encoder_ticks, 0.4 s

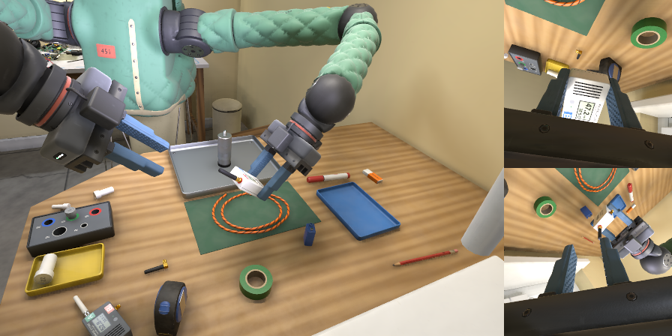R joints 107 2 -106 62 -24 65 145, 838 314 268, -33 65 -69, -90 2 44, 30. L joints -48 104 42 106 128 -50 -47, 745 467 154, 31 -59 -75, 86 51 -5, 44. Torso joints 533. Camera 1177 432 486, -83 4 -56, 1 100 7
3268,2068,837,2753,1779,2783,3693,30,1505,3235,2530,3249,3510,1479,1518,44,533

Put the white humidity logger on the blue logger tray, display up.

3268,2092,837,2745,1780,2813,3677,30,1636,3158,2446,3257,3357,1314,1840,34,534
